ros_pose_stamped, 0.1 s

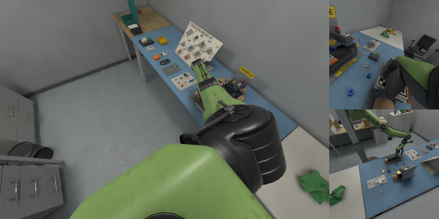R 370 -585 112, -4 -24 -97, -100 6 2, 24, tips 15 19 124, 15 73 126, 7 43 67, -10 41 59. Base. Camera 105 -36 775, 40 -26 -88, -54 -84 0
pose: {position: {x: 0.3696, y: -0.5852, z: 0.1120}, orientation: {x: 0.683, y: -0.720, z: 0.076, w: 0.097}}
gripper: {position: 0.0243}
thumb: {thumb_x: 0.0151, thumb_y: 0.0189, thumb_z: 0.1241}
index: {index_x: 0.0152, index_y: 0.0733, index_z: 0.1256}
middle: {middle_x: 0.0068, middle_y: 0.0433, middle_z: 0.0674}
ring: {ring_x: -0.0099, ring_y: 0.0414, ring_z: 0.0593}
base: {forward: 0.0000, left: 0.0000, turn_left: 0.000}

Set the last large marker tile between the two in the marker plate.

pose: {position: {x: 0.3695, y: -0.5852, z: 0.1123}, orientation: {x: 0.683, y: -0.720, z: 0.077, w: 0.096}}
gripper: {position: 0.0249}
thumb: {thumb_x: 0.0152, thumb_y: 0.0193, thumb_z: 0.1240}
index: {index_x: 0.0152, index_y: 0.0748, index_z: 0.1256}
middle: {middle_x: 0.0058, middle_y: 0.0433, middle_z: 0.0734}
ring: {ring_x: -0.0099, ring_y: 0.0404, ring_z: 0.0644}
base: {forward: 0.0000, left: 0.0000, turn_left: 0.001}
